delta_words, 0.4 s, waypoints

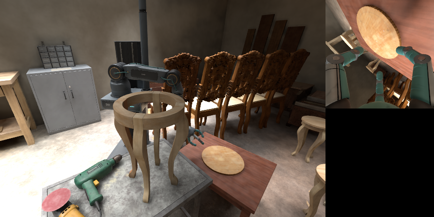R 283 717 964, 72 67 -17, -13 37 92, 85, tips 0 -50 147, 44 25 147, -43 25 147. Camera 1279, 0 41 91, 100 0 0

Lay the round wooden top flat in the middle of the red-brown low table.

R left 1 up 18t500500500i500500500m499500500
